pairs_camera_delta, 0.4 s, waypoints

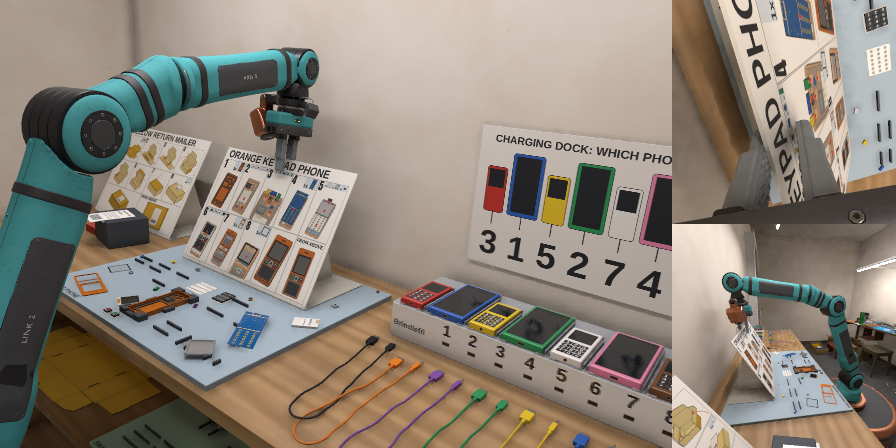R -120 -134 1261, -14 97 17, -64 5 -77, 20. Base. Camera 496, 5 -96 -28

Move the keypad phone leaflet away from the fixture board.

position x=-27 y=-11 z=-36 rotation rx=+0.1 ry=+0.0 rz=+0.0 grip=-6
